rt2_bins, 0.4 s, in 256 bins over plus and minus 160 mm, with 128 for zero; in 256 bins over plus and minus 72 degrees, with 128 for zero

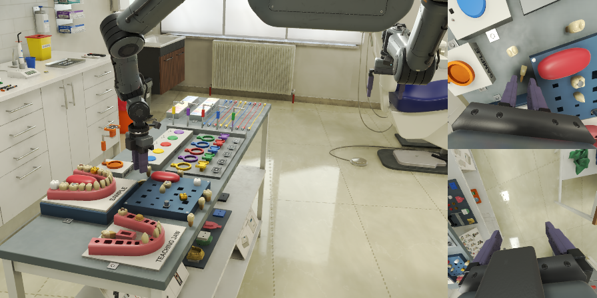R 606 -213 305, 0 0 -100, 0 -100 0, 94. L 271 575 59, 1 1 -100, -50 -86 -1, 24. Base. Camera -1032 -28 690, 91 22 -37, 24 -97 3

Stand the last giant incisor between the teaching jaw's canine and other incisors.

0 128 128 128 128 128 128 0 130 128 125 127 129 128 190 128 128 128
